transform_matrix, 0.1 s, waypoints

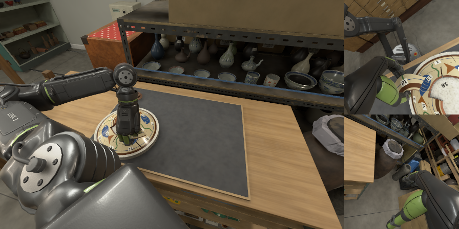R 332 -353 363, 0 0 -100, 100 0 0, 96, tips 15 -12 123, 21 106 124, 4 106 125, -13 107 122, -28 104 102. L 203 404 147, 22 15 -96, 75 61 27, 38, tips 15 -20 124, 24 -73 125, 6 -73 125, -10 -43 56, -22 -42 51. Base. Head 46 46. Camera 76 58 592, 49 50 -72, 71 -70 0
right matrix: 0.000 1.000 -0.001 0.332 1.000 0.000 0.002 -0.353 0.002 -0.001 -1.000 0.363; gripper: 0.096; thumb: 0.015 -0.012 0.123; index: 0.021 0.106 0.124; middle: 0.004 0.106 0.125; ring: -0.013 0.107 0.122; little: -0.028 0.104 0.102
left matrix: -0.623 0.749 0.224 0.203 0.782 0.606 0.150 0.404 -0.023 0.268 -0.963 0.147; gripper: 0.038; thumb: 0.015 -0.020 0.124; index: 0.024 -0.073 0.125; middle: 0.006 -0.073 0.125; ring: -0.010 -0.043 0.056; little: -0.022 -0.042 0.051
base: 0.000 0.000 0.000
head: 0.795 0.800

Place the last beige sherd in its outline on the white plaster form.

right matrix: 0.000 1.000 -0.001 0.331 1.000 0.000 0.000 -0.353 0.000 -0.001 -1.000 0.363
left matrix: -0.621 0.687 0.378 0.176 0.784 0.561 0.268 0.478 -0.028 0.463 -0.886 0.125; gripper: 0.024; thumb: 0.016 -0.030 0.122; index: 0.023 -0.068 0.125; middle: 0.006 -0.069 0.124; little: -0.021 -0.041 0.052
head: 0.793 0.800
